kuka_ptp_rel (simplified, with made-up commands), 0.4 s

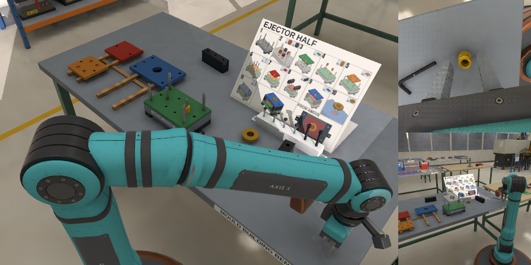R joints 26 -8 116 0 72 -131, 515 -218 35, 0 0 -100, -97 -26 0, 37. Base. Camera 25 -404 793, 38 62 -69, 86 -51 1

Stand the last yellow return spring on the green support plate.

PTP_REL {A1 -0.09, A2 0.08, A3 0.58, A4 0.00, A5 -0.67, A6 0.09}
